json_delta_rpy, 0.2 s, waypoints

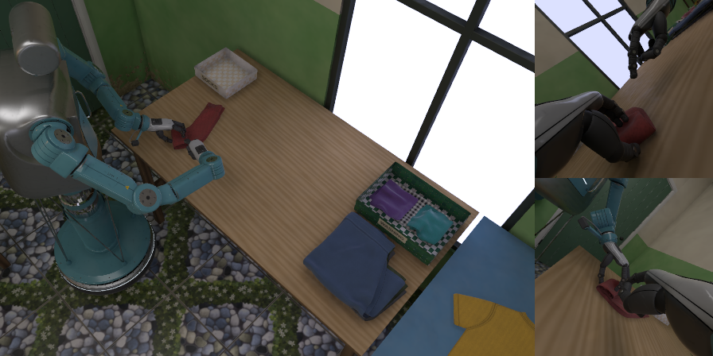R 484 -105 61, -4 44 -90, -9 89 44, 0, tips 33 78 94, 29 110 122, 6 40 64. L 439 34 26, 41 -4 -91, -91 10 -41, 43, tips 15 -19 124, 21 -77 125, 4 -78 125. Base. Camera 304 -1265 1538, 22 53 -82, 94 -35 3

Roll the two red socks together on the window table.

{"right": {"position": {"x": 9.8, "y": -2.4, "z": 0.5}, "rotation": {"roll": -0.1, "pitch": 0.2, "yaw": -2.5}, "thumb": {"thumb_x": 0.0, "thumb_y": 0.8, "thumb_z": 0.1}, "index": {"index_x": 0.0, "index_y": 0.3, "index_z": 0.1}, "middle": {"middle_x": 0.0, "middle_y": 0.0, "middle_z": -0.1}}, "left": {"position": {"x": 5.8, "y": -0.4, "z": -3.0}, "rotation": {"roll": 0.0, "pitch": -0.7, "yaw": 0.0}, "grip": 0.09, "thumb": {"thumb_x": 1.9, "thumb_y": -22.4, "thumb_z": -4.5}, "index": {"index_x": 0.0, "index_y": 16.0, "index_z": -1.8}, "middle": {"middle_x": 0.0, "middle_y": 11.5, "middle_z": -1.9}}, "base": {"forward": 0.0, "left": 0.4, "turn_left": 0.0}}
